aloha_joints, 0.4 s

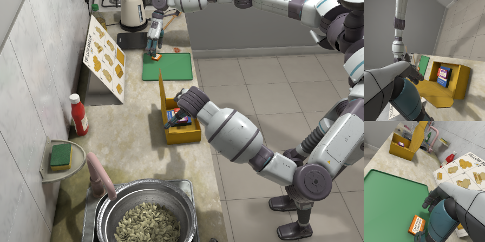R joints 100 52 -98 42 135 -69 -83, 821 -558 965, 0 0 -100, 47 88 0, 66, tips 21 15 153, 30 101 155, 6 101 155. L joints 79 43 -47 94 100 -71 -85, 770 131 1135, 52 -25 -82, 40 92 -3, 119, tips 21 14 152, 30 -130 154, 5 -130 154. Torso joints 516. Base. Camera 842 1146 2112, -7 -70 -71, -100 9 1
[1.381, 0.757, -0.828, 1.647, 1.740, -1.238, -1.480, 1.00, 0.021, 0.014, 0.152, 0.030, -0.130, 0.154, 0.005, -0.130, 0.154, 1.752, 0.899, -1.706, 0.740, 2.353, -1.203, -1.443, 0.56, 0.021, 0.015, 0.153, 0.030, 0.101, 0.155, 0.006, 0.101, 0.155, 0.516, 0.000, 0.000, 0.000]

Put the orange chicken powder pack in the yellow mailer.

[1.381, 0.758, -0.828, 1.648, 1.740, -1.238, -1.480, 1.00, 0.022, 0.013, 0.152, 0.029, -0.129, 0.154, 0.005, -0.130, 0.154, 1.697, 0.872, -1.678, 0.698, 2.355, -1.187, -1.477, 0.56, 0.021, 0.015, 0.153, 0.030, 0.101, 0.155, 0.006, 0.102, 0.155, 0.516, 0.000, 0.000, 0.000]
